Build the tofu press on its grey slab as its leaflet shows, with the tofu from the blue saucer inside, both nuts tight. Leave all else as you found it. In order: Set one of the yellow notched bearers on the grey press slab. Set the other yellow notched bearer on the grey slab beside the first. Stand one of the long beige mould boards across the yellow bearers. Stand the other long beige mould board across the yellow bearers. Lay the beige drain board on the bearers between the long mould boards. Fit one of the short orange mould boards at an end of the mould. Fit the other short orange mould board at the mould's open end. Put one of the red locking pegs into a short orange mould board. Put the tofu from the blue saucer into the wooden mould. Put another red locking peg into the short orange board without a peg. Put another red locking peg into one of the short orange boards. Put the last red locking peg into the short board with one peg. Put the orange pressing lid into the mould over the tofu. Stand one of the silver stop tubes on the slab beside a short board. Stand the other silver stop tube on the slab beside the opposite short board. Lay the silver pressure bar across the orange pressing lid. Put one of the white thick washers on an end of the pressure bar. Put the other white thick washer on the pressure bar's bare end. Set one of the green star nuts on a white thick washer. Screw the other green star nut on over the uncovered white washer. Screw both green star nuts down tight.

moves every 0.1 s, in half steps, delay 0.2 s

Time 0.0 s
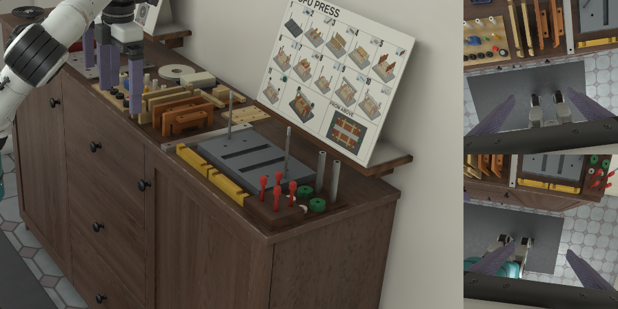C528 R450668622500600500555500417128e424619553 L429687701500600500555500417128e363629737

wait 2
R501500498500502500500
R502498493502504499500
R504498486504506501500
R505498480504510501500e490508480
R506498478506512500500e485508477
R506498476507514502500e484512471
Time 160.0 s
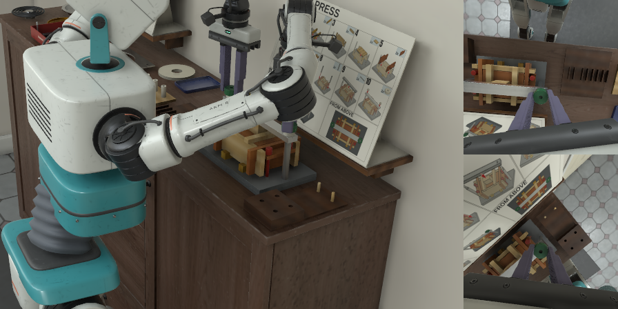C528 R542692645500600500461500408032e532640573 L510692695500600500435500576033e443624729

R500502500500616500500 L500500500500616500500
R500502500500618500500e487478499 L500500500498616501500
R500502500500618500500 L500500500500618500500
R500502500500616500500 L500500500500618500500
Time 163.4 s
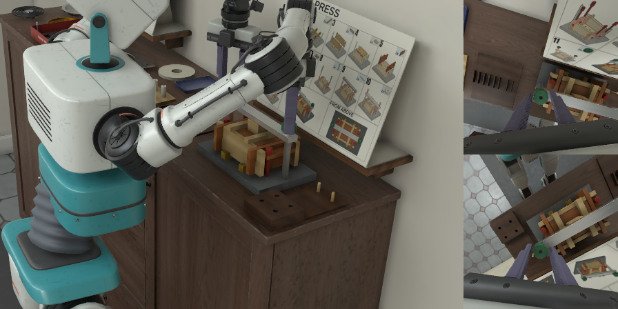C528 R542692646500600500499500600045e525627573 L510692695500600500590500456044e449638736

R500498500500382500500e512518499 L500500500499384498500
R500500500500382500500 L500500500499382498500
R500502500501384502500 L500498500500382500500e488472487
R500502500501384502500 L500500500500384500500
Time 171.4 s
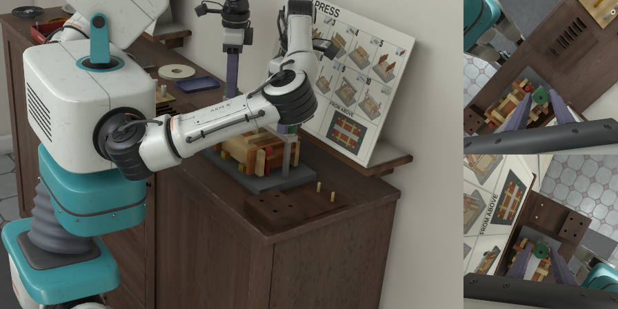C528 R543693646500600500444500417045e533641573 L510693695500600500496500600044e444627731

R500500500500384500500 L500500500500384500500
R500502500500384500500e501502502 L500500500500384500500e489468470
R500500500498386501500e496490499 L500500500500388500500
R499498498500402500500 L500498500502404499500
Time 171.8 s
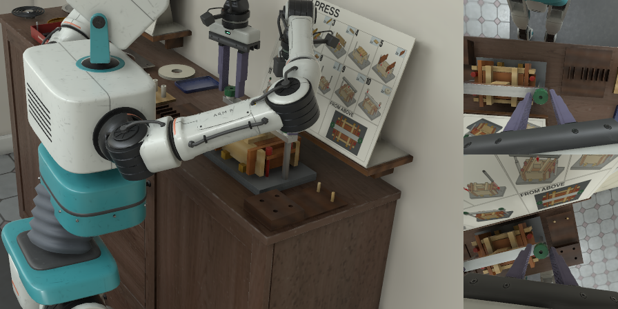C528 R543693646500600501529501404045e535645573 L510693695500600500421500562044e442621727

R500500500500424500460 L500500500500426500460e498496494
R500502500500452500460 L500502500500452500460
R501502502500474500460 L501500502500474500460
R500500500499488498466 L501500502500490500465
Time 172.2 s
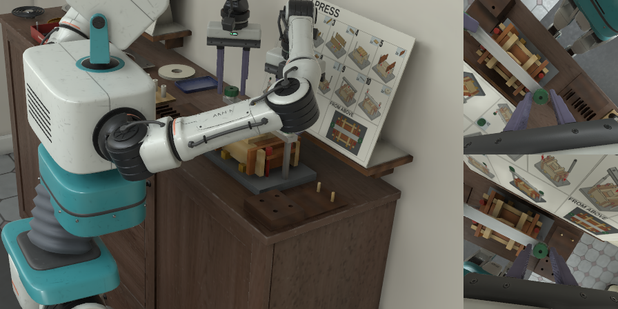C528 R543693645500600500582500442043e535645573 L510693695500600500400500501041e440616722

hold
hold
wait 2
R500500500500536500500 L501500502500528500500
R500500500500572500500e495484497 L501500502500558500500
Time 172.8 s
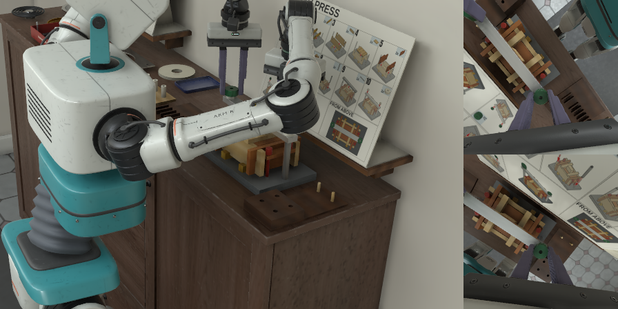C528 R542693646500600500586500449034e535646574 L510693695500600500400500493033e440616721

R500500500500596500500 L501500502500580500500
R500500500500610500500 L501500502500592500500
R500500500500618500500e491480498 L501500502500596500500
R500500500500618500500 L501500502500596500500
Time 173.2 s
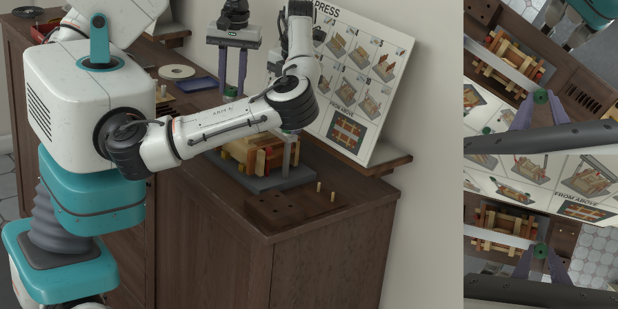C528 R543693646500600500555500416034e534644573 L510693695500600500405500530033e441618725

R500500500500618500500 L501500502500596500500
R500500500500618500500 L500500500500598500500
R500500500500618500500e487476499 L500500500500598500500
R500500500500618500500 L500500500500596500500
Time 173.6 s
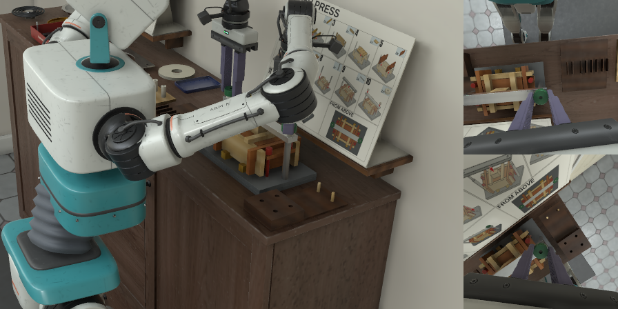C528 R543693645500600500470500405034e532640572 L510693695500600500448500586033e443624729

R500500500500618500500 L500500500500596500500e507518510
R500500500500618500500 L500500500500596500500
R500500500500620500500 L500500500500596500500
R501500502500620500500e485476500 L500500500500598500500
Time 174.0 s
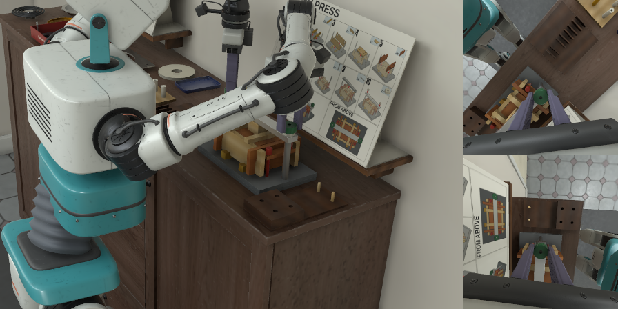C528 R542693645500600500407500463034e530635572 L510693695500600500519500598033e445629733

R501500502500618500500 L500500500500598500500
R501500502500618500500 L500500500500596500500e506516507
R500500500500618500500e482474503 L500500500500596500500
R500500500500618500500 L499500498500598500500
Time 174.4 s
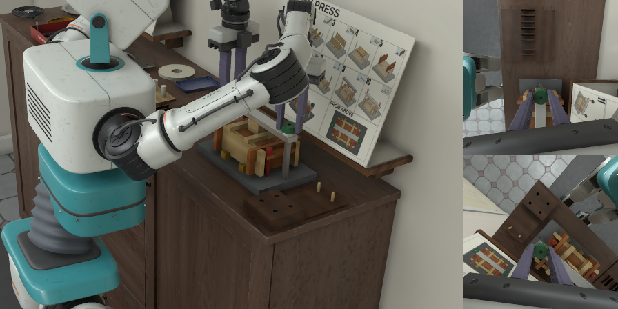C528 R542693645500600500413500550034e527631572 L510693695500600500580500560033e447634735

R500500500500620500500 L499500498500600500500
R500500500500618500500e477472506 L499500498498598501500
R500500500500606500500 L500500500500592500500
R500498500500590500500 L500500500500586500500
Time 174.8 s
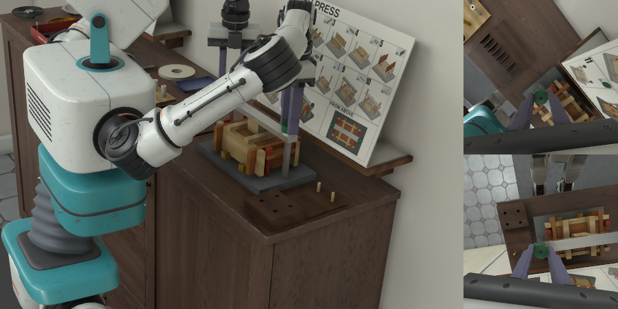C528 R543693646500600500483500599034e524626573 L510693695500600500600500492033e449638737

R500498500500578500500 L500500500500578500500e505510503
R498498501500570500500e491490507 L499500498500570500500
R500498500500554500500e501500502 L498500501500554500500
R502500499500538500500 L500500500500536500500
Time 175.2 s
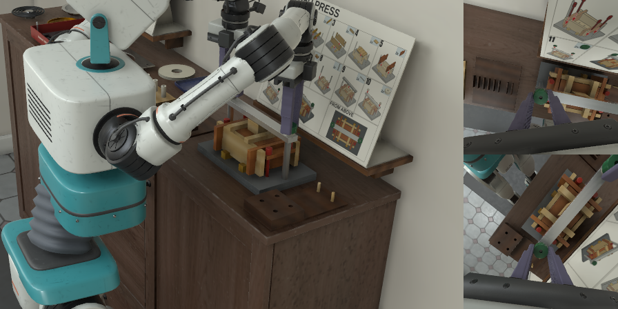C528 R543693645500600500550500587034e519621574 L510693695500600500577500436034e450642738

R502500499500520500500 L500500500500520500500
hold
hold
R501500502500520500500 L500500500500518500500
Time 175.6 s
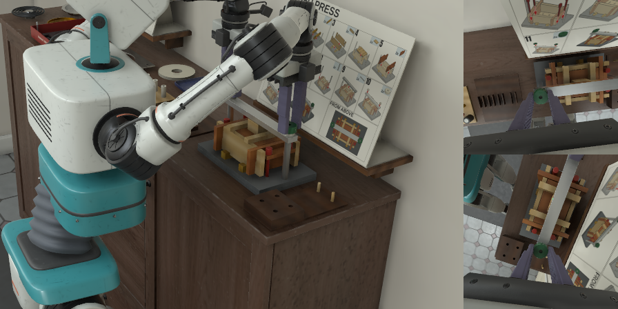C528 R543693645500600500572500569034e519621574 L510693695500600500555500417033e451643738

R501500502500536500500 L500500500500534500500
R501500502500536500500 L500500500500534500500
R501500502500526500500 L500500500500526500500
R501500502500514500500 L500500500500516500500
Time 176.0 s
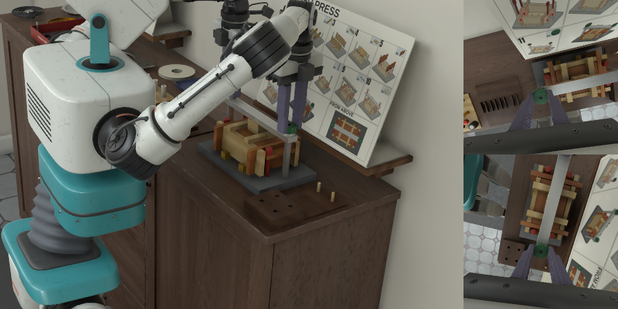C528 R543693645500600500580500559034e518620574 L510693695500600500544500410032e451644738

hold
hold
R500500500500518500500
R500500500500534500500
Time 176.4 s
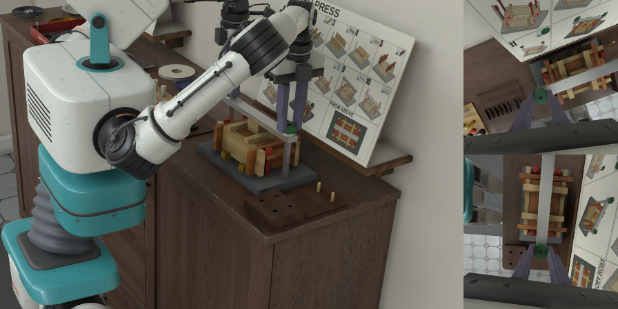C528 R542693645500600500587500549032e518619575 L510693695500600500535500406031e451644738

R501500502500534500500
R502500499500530500500
R502500499500520500500
hold
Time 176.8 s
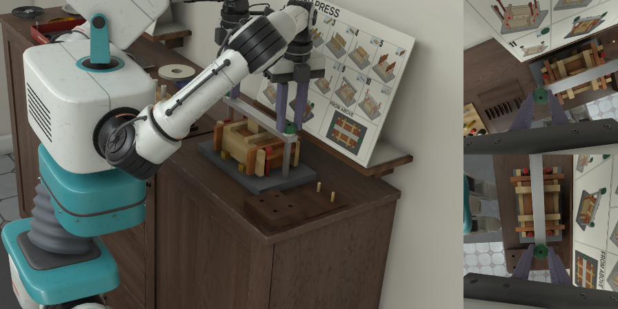C528 R542693646500600500594500535033e517618575 L510693695500600500535500406031e451644738

hold
R501500502499504498519 L500500500500504500521
hold
hold
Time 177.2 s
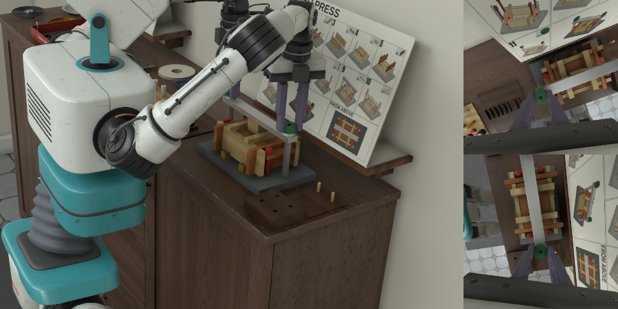C528 R542693645499600500596500528033e516618576 L510693695500600500534500406031e451644738

hold
R500500500
R499498498500500500500
R499496498 L500496500
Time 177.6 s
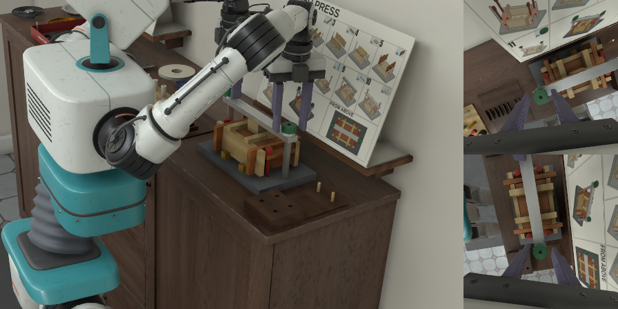C528 R543693646500600500596500526052e516617576 L510693695500600500533500406052e451644738

R500478500 L500478500500498500500e498486494
R496458495501498502540 L496458501500496500540e489464489
R488442472500498500540 L469442502500498500540e465444493
R480436443500498500540e486492442 L441434504500500500540e445446505
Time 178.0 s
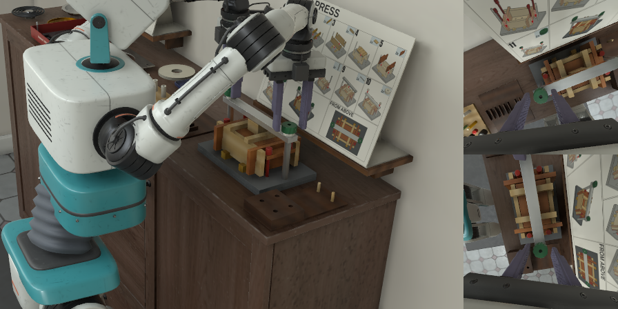C528 R543691646500600500596500526052e516617576 L510691695500600500533500406052e451643738

R472444421500500500540e491502417 L417442507500500500540e428452516
R468460409500500500521e486508406 L405458508500500500540e422468524
R468470407e491520407 L401470509501500502520e425486529
R469478411e491526415 L405478510e435498529
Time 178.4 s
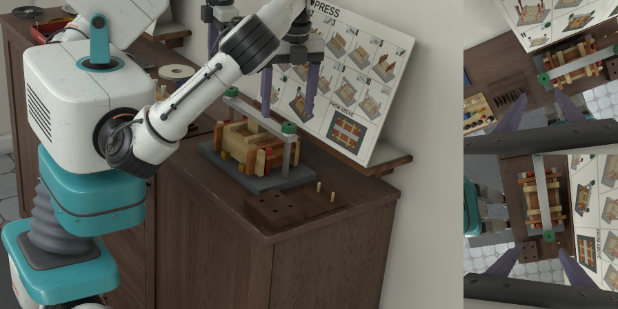C528 R539678635500600501596500527098e513615564 L499678696501600500534500406080e440632738

R477486432 L429486507e452502520
R486492456 L454492507
R492498479 L478498504
L494500502
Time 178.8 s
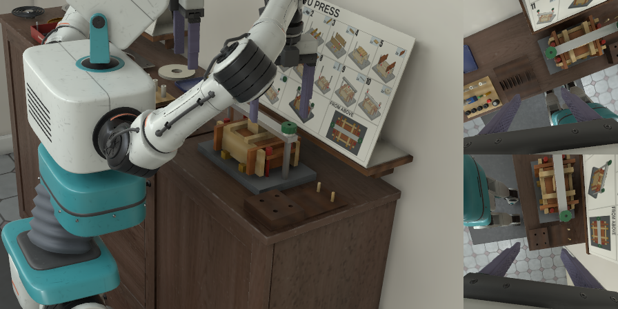C528 R533673617500600501596499528100e510620545 L480673697501600500534500406100e426630744

hold
hold
hold
hold
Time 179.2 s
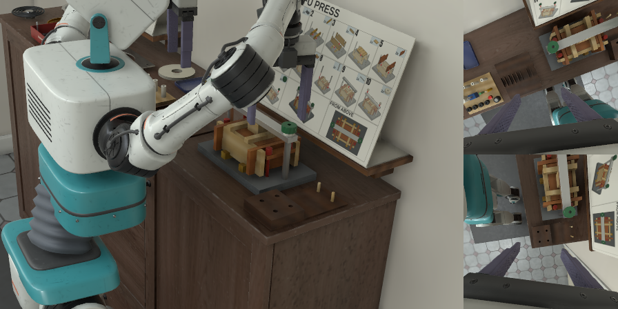C528 R532673614500600501596500528100e510620543 L477673698500600500534500406100e424631744

hold
hold
hold
hold
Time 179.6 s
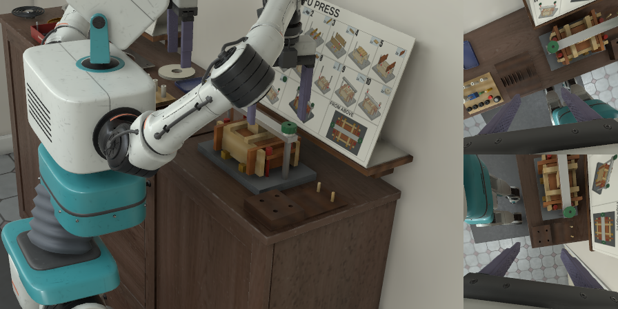C528 R532673614500600500596500528100e510620544 L477673698500600500534500406100e424631744

hold
hold
hold
hold
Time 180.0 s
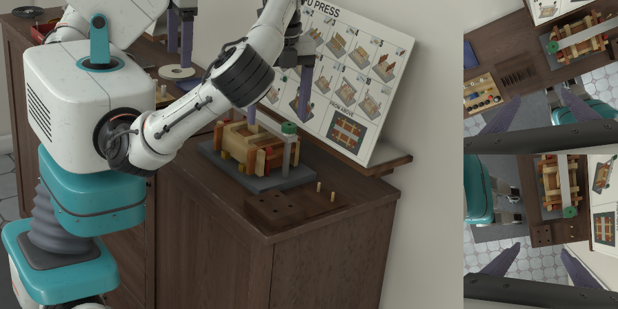C528 R532673614500600500596500528100e510620544 L477673698500600500534500406100e424631744

done
